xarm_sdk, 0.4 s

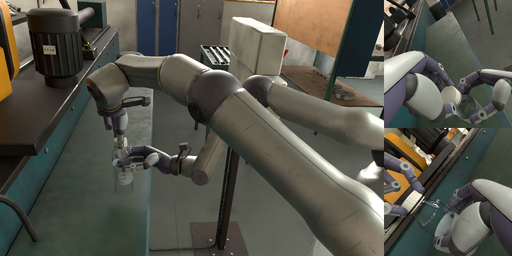R 704 37 107, 50 86 -6, 87 -50 1, 49, tips 18 19 137, 25 84 138, 5 84 138, -15 84 134. L 704 42 192, -2 -6 -100, -73 68 -3, 28, tips 14 -31 136, 25 -75 138, 5 -76 138, -11 -28 71. Camera 155 605 629, 43 -78 -45, -86 -51 7
right.set_servo_cartesian([704.1, 36.7, 107.1, 172.9, -86.6, 67.2])
right.set_gripper_position(394)
right.move_thumb(17.8, 18.8, 136.6)
right.move_index(25.5, 84.1, 137.7)
right.move_middle(5.5, 84.4, 137.8)
right.move_ring(-14.7, 84.0, 134.1)
left.set_servo_cartesian([704.0, 42.3, 191.6, -178.5, -3.7, -133.2])
left.set_gripper_position(223)
left.move_thumb(14.2, -31.4, 136.4)
left.move_index(24.6, -75.3, 137.6)
left.move_middle(5.5, -75.9, 137.9)
left.move_ring(-11.0, -28.1, 70.8)

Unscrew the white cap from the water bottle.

right.set_servo_cartesian([703.2, 36.4, 98.9, 181.1, -86.0, 58.7])
right.set_gripper_position(275)
right.move_thumb(17.3, 72.7, 113.6)
right.move_index(22.5, 50.5, 127.5)
right.move_middle(5.5, 67.0, 132.6)
right.move_ring(-14.8, 76.2, 132.9)
left.set_servo_cartesian([705.1, 43.4, 191.7, -178.8, -3.4, -116.4])
left.set_gripper_position(93)
left.move_thumb(24.1, -80.7, 110.1)
left.move_index(22.7, -48.5, 127.6)
left.move_middle(5.5, -47.8, 123.9)
left.move_ring(-10.9, -28.4, 71.2)
